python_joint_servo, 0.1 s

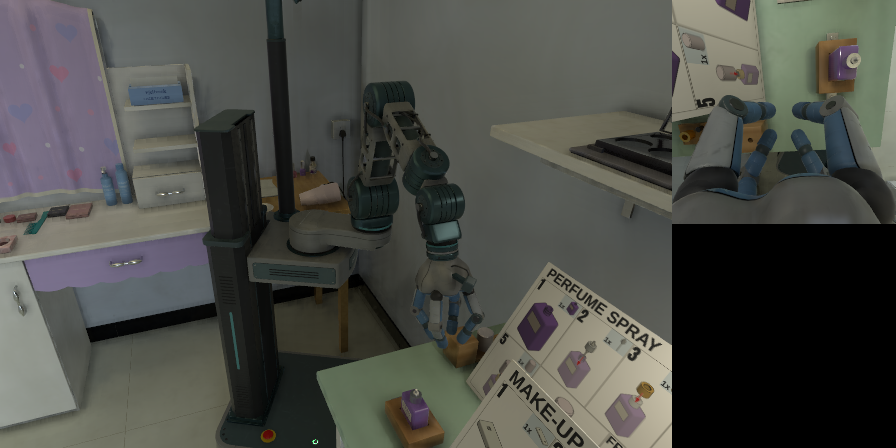R joints 8 57 10 114 -2 41 138, 406 -385 130, 13 -22 -97, -92 34 -20, 37, tips 0 -28 157, 28 0 158, 0 28 158, -28 0 158. Torso joints 530. Base. Camera 306 -1122 731, -14 88 -45, 99 16 -1
arm.servo_j([0.132, 0.994, 0.177, 1.991, -0.029, 0.713, 2.410])
arm.gripper.move(0.037)
arm.move_thumb(0.000, -0.028, 0.157)
arm.move_index(0.028, 0.000, 0.158)
arm.move_middle(0.000, 0.028, 0.158)
arm.move_ring(-0.028, 0.000, 0.158)
torso.move(0.530)
base.move(0.000, 0.000, 0.000)

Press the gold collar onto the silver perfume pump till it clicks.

arm.servo_j([0.030, 1.008, 0.098, 2.117, -0.020, 0.615, 2.367])
arm.move_thumb(0.000, -0.028, 0.158)
arm.move_middle(0.000, 0.027, 0.157)
